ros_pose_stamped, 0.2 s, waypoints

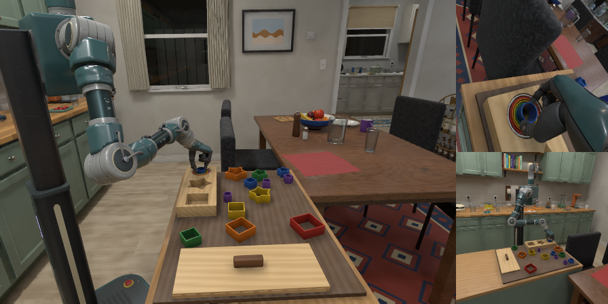R 403 -171 66, 0 -1 -100, 100 -1 0, 20, tips 16 23 124, 16 71 125, 6 45 63, -10 43 56, -22 41 51. Base. Camera -205 -971 492, 65 68 -34, 72 -70 -2
pose: {position: {x: 0.4027, y: -0.1705, z: 0.0664}, orientation: {x: 0.711, y: 0.703, z: -0.001, w: 0.003}}
gripper: {position: 0.0203}
thumb: {thumb_x: 0.0159, thumb_y: 0.0225, thumb_z: 0.1241}
index: {index_x: 0.0155, index_y: 0.0710, index_z: 0.1253}
middle: {middle_x: 0.0063, middle_y: 0.0447, middle_z: 0.0629}
ring: {ring_x: -0.0098, ring_y: 0.0431, ring_z: 0.0561}
little: {little_x: -0.0215, little_y: 0.0415, little_z: 0.0512}
base: {forward: 0.0000, left: 0.0000, turn_left: 0.000}

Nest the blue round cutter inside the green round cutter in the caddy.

pose: {position: {x: 0.4026, y: -0.1713, z: 0.0662}, orientation: {x: 0.713, y: 0.701, z: 0.000, w: 0.004}}
gripper: {position: 0.0211}
thumb: {thumb_x: 0.0158, thumb_y: 0.0210, thumb_z: 0.1241}
index: {index_x: 0.0155, index_y: 0.0720, index_z: 0.1253}
middle: {middle_x: 0.0063, middle_y: 0.0447, middle_z: 0.0628}
ring: {ring_x: -0.0099, ring_y: 0.0434, ring_z: 0.0560}
little: {little_x: -0.0207, little_y: 0.0405, little_z: 0.0519}
